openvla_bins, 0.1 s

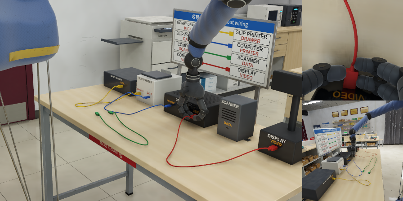R 178 79 1691, 1 93 36, -71 -25 66, 11, tips 0 -21 159, 15 11 160, -15 16 160. Base. Camera 1426, 4 -95 -31

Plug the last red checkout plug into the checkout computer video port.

129 128 128 128 128 128 0 128 128 128 128 128 128 128 128 128 128 128 128
